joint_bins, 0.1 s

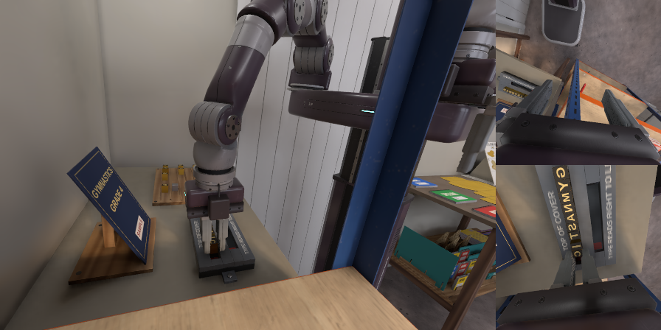R joints -23 64 29 54 3 35 -52, 485 1 893, -5 1 -100, -95 30 5, 17. L joints 5 3 22 141 0 14 -5, 269 209 1111, 0 0 -100, 0 100 0, 94. Torso joints 879. Base. Camera 672 307 1166, -60 -74 -30, -79 60 11

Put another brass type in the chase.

127 127 130 130 125 124 131 27 128 128 128 128 128 128 128 255 128 128 128 128
